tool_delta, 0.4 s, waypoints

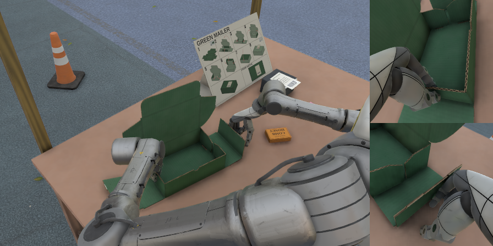R 209 907 897, -2 92 -38, -83 20 52, 24, tips 14 23 134, 16 79 135, 7 47 80, -11 43 71. L -96 893 716, 4 100 -8, -37 -6 -93, 0, tips 17 -41 134, 20 -54 134, 7 -48 68, -11 -46 58. Base. Camera 938, 0 67 74, 100 0 0

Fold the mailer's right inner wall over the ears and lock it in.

R507509514497499497501t501500500i500500500m500500499r500500500 L502502514497504500500t502481493i501512494m500500500r500499502 B500500500
